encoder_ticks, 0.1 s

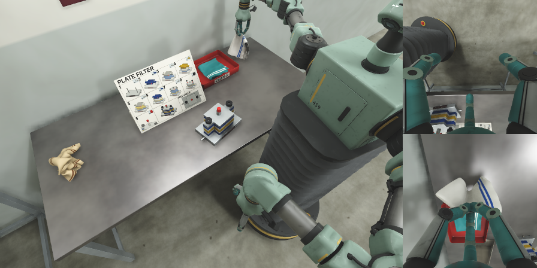R joints 94 120 -91 54 -129 111 4, -33 -816 191, 0 0 -100, 28 96 0, 0, tips 0 -5 147, 5 3 147, -10 7 147. L joints 90 36 -93 111 -125 105 82, 454 142 180, 0 0 -100, 78 63 0, 119, tips 0 68 147, 58 -34 147, -58 -34 147. Torso joints 463. Base. Camera 640 274 913, -18 -54 -82, -93 38 -5
3122,3418,1014,2658,578,3310,2090,0,0,-5,147,5,3,147,-10,7,147,3067,2454,985,3312,630,3242,2976,119,0,68,147,58,-34,147,-58,-34,147,463,0,0,2048

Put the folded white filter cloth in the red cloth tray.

3124,3416,1009,2656,575,3305,2093,50,0,29,121,-33,-19,107,28,-16,110,3067,2454,985,3312,630,3242,2976,120,0,67,147,59,-34,147,-59,-34,147,463,0,0,2048
